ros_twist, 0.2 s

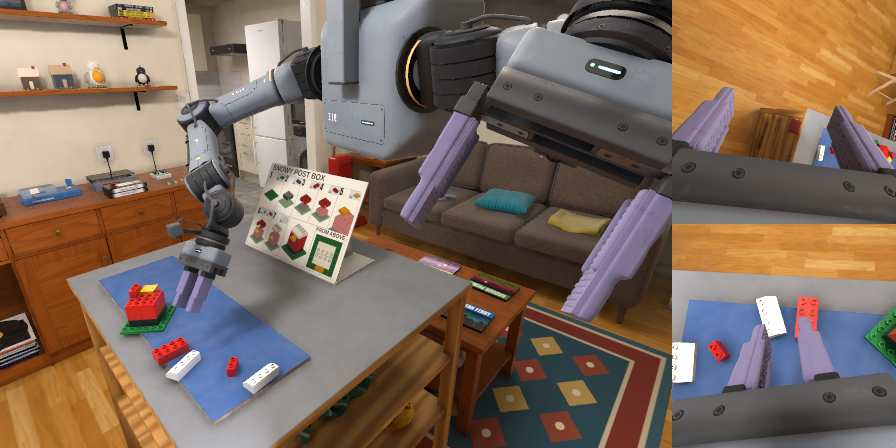R 451 -52 121, 54 31 -78, 50 -87 0, 30. L 325 531 452, 59 -3 -80, 38 -87 32, 94. Base. Camera 508 658 551, -46 -80 -38, -86 51 -2

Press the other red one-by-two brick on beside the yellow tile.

right_twist: {linear: {x: -0.071, y: 0.136, z: -0.034}, angular: {x: -0.02, y: 0.00, z: 0.69}}
right_gripper: {position: 0.030}
left_twist: {linear: {x: 0.000, y: 0.000, z: 0.000}, angular: {x: 0.00, y: 0.00, z: 0.00}}
left_gripper: {position: 0.094}
cmd_vel: {linear: {x: 0.000, y: 0.000}, angular: {z: 0.00}}
